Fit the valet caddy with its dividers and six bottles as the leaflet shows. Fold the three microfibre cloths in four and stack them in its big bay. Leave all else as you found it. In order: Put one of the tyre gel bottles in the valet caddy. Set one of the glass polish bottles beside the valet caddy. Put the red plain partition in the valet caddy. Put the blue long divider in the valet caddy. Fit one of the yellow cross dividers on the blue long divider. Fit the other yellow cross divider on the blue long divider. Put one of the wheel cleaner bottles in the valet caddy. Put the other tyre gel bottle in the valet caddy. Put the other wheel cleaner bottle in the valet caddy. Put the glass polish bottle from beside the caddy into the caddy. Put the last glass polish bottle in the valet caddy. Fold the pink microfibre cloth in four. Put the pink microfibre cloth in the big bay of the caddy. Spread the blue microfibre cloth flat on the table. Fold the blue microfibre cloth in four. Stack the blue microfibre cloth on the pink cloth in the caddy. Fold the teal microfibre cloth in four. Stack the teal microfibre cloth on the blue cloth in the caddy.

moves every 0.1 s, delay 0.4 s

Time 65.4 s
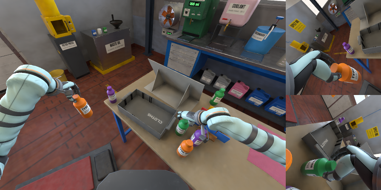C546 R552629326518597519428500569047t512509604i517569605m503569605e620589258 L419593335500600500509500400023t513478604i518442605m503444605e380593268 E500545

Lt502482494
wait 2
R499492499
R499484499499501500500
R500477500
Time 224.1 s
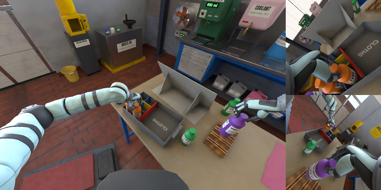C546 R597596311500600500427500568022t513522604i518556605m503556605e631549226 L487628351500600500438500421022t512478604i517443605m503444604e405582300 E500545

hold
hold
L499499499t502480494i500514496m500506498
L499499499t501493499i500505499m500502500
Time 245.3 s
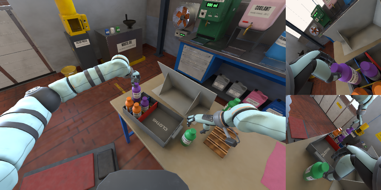C546 R558620311500600500423500564046t512510604i518569605m503569605e630559250 L485607374501600502456502410021t513478604i519443605m503445604e414569309 E500545

R499501499 L499503498
L499503498
R499500498 L499503498
R499501499 L499503499
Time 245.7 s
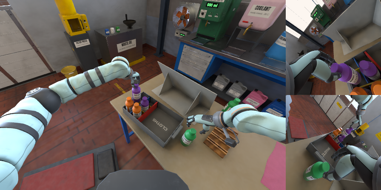C546 R558621311500600500423500564046t512510604i518569605m503569605e630560251 L485609374501600502456502410021t513478604i519443605m503445604e414570308 E500545

R499501499 L499503499
R499501499 L499503499
R499501499 L499503498
R499501499 L498504498
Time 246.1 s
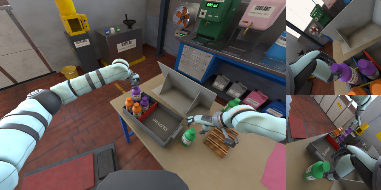C546 R558622311500600500423500564046t512510604i518569605m503569605e630561250 L485611373501600502456502410021t513478604i519443605m503445604e414571308 E500545

R499501498 L498504499
R499501498 L499503499
R499501499 L499503499
R499501499 L499503499
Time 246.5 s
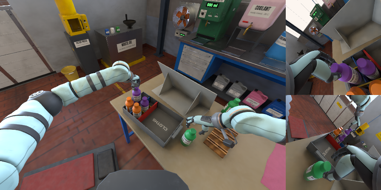C546 R558623311500600500423500564046t512510604i518569605m503569605e630562251 L485614373501600502456502410021t513478604i519443605m503445604e414573307 E500545

R499501499 L499503499
R499501498 L499503498
R499500498 L499503498
R499500499 L499503498
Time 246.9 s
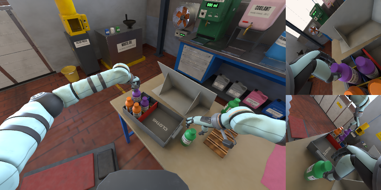C546 R558624311500600500423500564046t512510604i518569605m503569605e630563251 L485616374501600502456502410021t513478604i519443605m503445604e415574307 E500545

R499501499 L499503499
R499501499 L499503499
R499501499 L499503499
R499501498 L499503499
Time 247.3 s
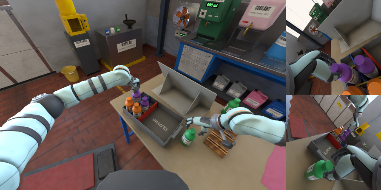C546 R558625311500600500423500564046t512510604i518569605m503569605e630564250 L485619374501600502456502410021t513478604i519443605m503445604e415575307 E500545

R499500498 L499503498
R499500499 L499503498
R499501499 L499503499e501499501
R499501499 L499503499
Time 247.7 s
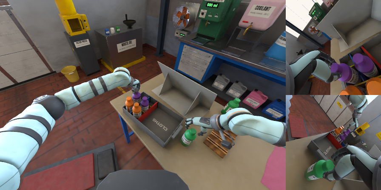C546 R558626311500600500423500564046t512510604i518569605m503569605e630565250 L485621374501600502456502410021t513478604i519443605m503445604e415577306 E500545

R499501499 L499503499
R499501499 L499503499
R499501499 L499503499
Re499506499 L499503498
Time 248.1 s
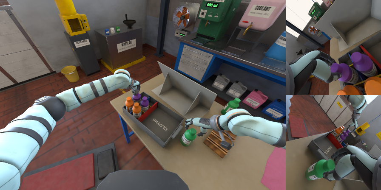C546 R558627311500600500423500564046t512510604i518569605m503569605e629565250 L485624374501600502456502410021t513478604i519443605m503445604e415577306 E500545

R499500498 L499503498
R499501498 L499503499
R499501499 L499502499
R499500499 L499502499
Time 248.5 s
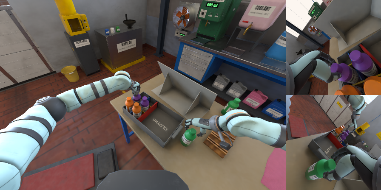C546 R558628311500600500423500564046t512510604i518569605m503569605e629566250 L485626374501600502456502410021t513478604i519443605m503445604e416578306 E500545

L499498499
Lt504476491i498520493
hold
hold
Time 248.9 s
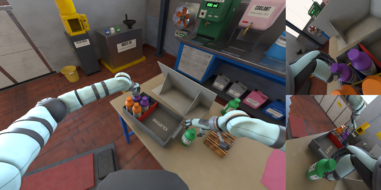C546 R558629312500600500423500564046t512510604i518569605m503569605e629568250 L485628374501600502456502410021t513477604i519442605m503445604e416579306 E500545

hold
hold
Rt500501500i500499500 Lt502476491i500519493
R499498499t500506500i500494500m500494500 L498499499t501488497i500509498m500502499
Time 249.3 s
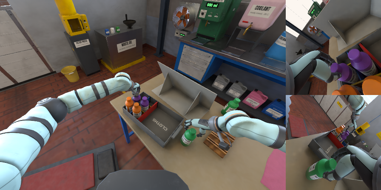C546 R558630312500600500423500564046t512510604i518569605m503569605e629568250 L485628374501600502456502410021t514477604i517442605m503445604e416579306 E500545

Rt500512500i500488500m500488500 Lt500501500i499500500m500499500
Rt500512500i500488500m500488500 Li499499500
Rt501505499i500497499m500499499 Lt500502500i499499500m500499500
Rt502517495i500490497m500496498 Lt500502500i500498500m500498500
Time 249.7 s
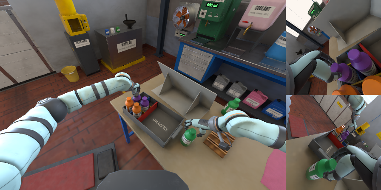C546 R558629311500600500423500564046t512510604i518568605m503569605e629568250 L485628374501600502456502410021t514478604i518442605m503445604e416579306 E500545

Rt503529489i499481494m501492497 Lt500503500i500497500m500497500
Rt504534484i499476491m501488496 Lt499509500i500491499m500490500
Lt499509500i501489499m500489500
Rt504533484i499474489m500489496 Li501492499m500492500
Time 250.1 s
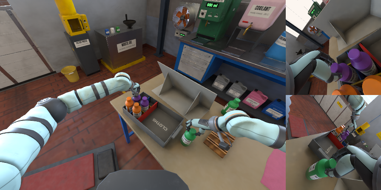C546 R558629312500600500423500564026t512519605i518559606m503558605e629568250 L485628374501600502456502410025t514480604i517440606m503443605e416579306 E500545

Rt504532485 Li500499500
Rt504529487i497477491m500490497
Rt506526490i491485495m500490497 Lm500500501
Rt508520494i491490497m500493498
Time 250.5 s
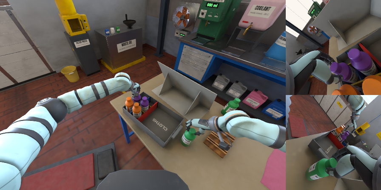C546 R558629311500600500423500564022t513524603i517558605m504557604e629568250 L485628374501600502456502410043t513488604i517430605m503433605e416579306 E500545

Rt508515496i495491497m501494498
Rt507511498i497492498m502496499
Rt504508498i498494498m501498499
Rt502508498i498495498
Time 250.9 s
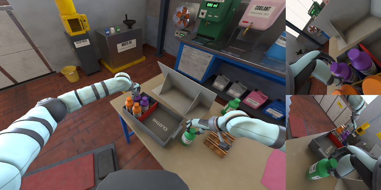C546 R558629311500600500423500564020t509524603i522555605m503558605e629568250 L485628374501600502456502410046t513490604i517431605m503431605e416579306 E500545

Rt501510497i498494498
Rt500514496i499490497m501496498 Lt499500500
Rt501520494i499487496m501493498
hold
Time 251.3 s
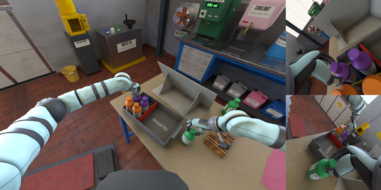C546 R558629312500600500423500564023t514522604i519557605m503557605e629568250 L485628374501600502456502410046t513490604i517431605m503432606e416579306 E500545

Rt501521493i500486496
Rt501524491i500484495m501492497
Ri500483495
Rt500525491m500491497
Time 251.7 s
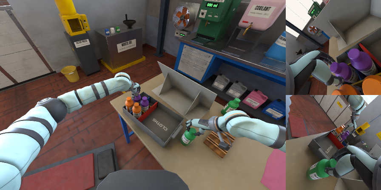C546 R558629311500600500423500564023t515522604i517557605m503557604e629568250 L485628374501600502456502410046t513490604i517431605m503432606e416579306 E500545

hold
hold
R499492499t501523491i499485495m501492497 L499494499
R499484499 L499488499
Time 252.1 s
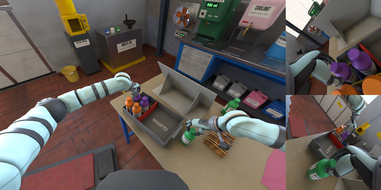C546 R558629312500600500423500564022t515523604i518556605m504557605e629568250 L485628374501600502456502410046t512490604i517431605m503432606e416579306 E500545

R499478499 L499484498
R499473499t501522493i499486496 L499482498
R497470500t501524491i499485494m500491496 L499480498
R496470502500501500500t502527490i499483494m500490496 L499479498
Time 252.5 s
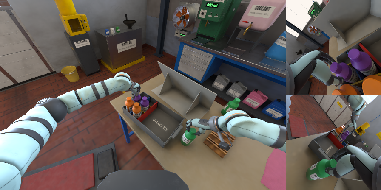C546 R558627311500600500423500564022t513522604i518556605m503557605e629566250 L485626374501600502456502410046t512490604i517431605m503432606e416578306 E500545

R494471506500502500500t502530488i499481493m500489496 L498478499
R491473510500503500500t502530487 L498478499
R489475513500504500500 L496479497500499500500
R488477514500505500500t503529488m501489495 L494481495500498500500
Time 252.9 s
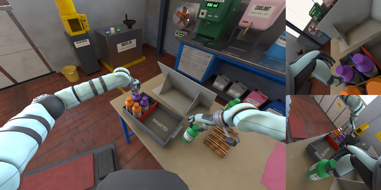C546 R557616312500600500424500565022t513522604i518556605m503557605e630557251 L485619374501600502456502410046t512490604i517431605m503432606e415574307 E500545

R487480515500505499500 L491482494500498500500
R485481517500505500500 L488483493500498500500
R484483519501505500500t503528489i498483494m501489496 L486486491500497500500
R484486520501505500500 L485489489499496500500
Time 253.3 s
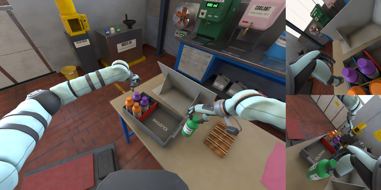C546 R554606317500600500427500569021t512523604i519556605m503557605e628556258 L484610373501600502457502410046t512490604i517431605m503432606e412570308 E500545

R484489520500505500500t503527489i498484494m500490496 L483491489499496500500
R483491521500505500500 L483492489499496500500
R483493521501505500500 L483493489499496500500
R483494521501504500500 L483493489500496500500
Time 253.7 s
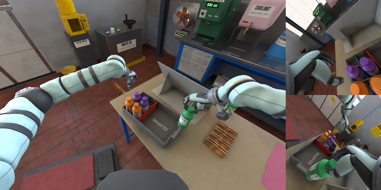C546 R548599324500600500432500573022t512522604i518556605m504557604e625559267 L480604370501600502460502408046t512490604i517431605m503432606e408567307 E500545

R483495521501504500500 L483492488500496500500
R483495522501504500500 L483492488499496501500
R484495522501504500500 L483493489499497501500
R484495521501504500500 L483493489500497500500
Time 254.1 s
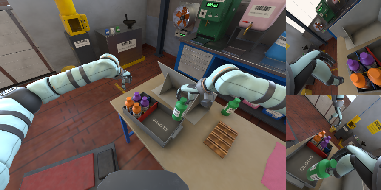C546 R541596335500600500439501579022t512522604i517556605m503557604e617562281 L472601365501600501467501406046t512490604i517431605m503432606e400564303 E500545

R483494521501504500500 L484494488500496500500
R483494522501505500500 L484494488499496500500
R484495522500505500500 L484494488499496500500
R484495521500504500500 L483495487500496500500
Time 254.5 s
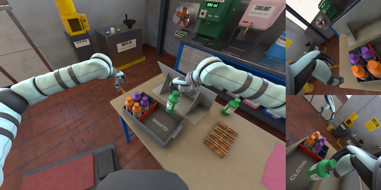C546 R534595344500600500443501582022t512522604i517556605m503557604e611563289 L466598361500600501472501404046t512490604i517431605m503432606e395562300 E500545

R483495521501504500500 L484496487500496500500
R483496520501504500500 L484496487499496500500
R483497520501504500500 L484496487499496500500
R482497520501503500500 L485497486500497500500
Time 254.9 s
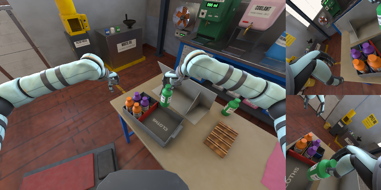C546 R527594355500600499449501586022t512522604i517556605m503557604e601564297 L459596356500600500478500403046t512490604i517431605m503432606e389560296 E500545

R482499519501503500500 L485497486500497501500
R481500518501503500500 L484497487500496501500
R480500518501503500500t502527489m501489495 L485497487500496500500
R480500518501503500500 L485497486500496500500
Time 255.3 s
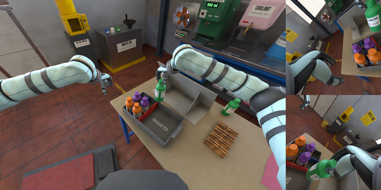C546 R518593366500600499455501589022t512522604i517556605m503557604e588563306 L450595350500600500484500401046t512490604i517431605m503432606e381557289 E500545

R481501518502503501500 L485497486500496500500
R481504517502503501500 L485497487500496500500
R483509515501502500500 L485497487499497500500
R485513513 L485497486499497500500
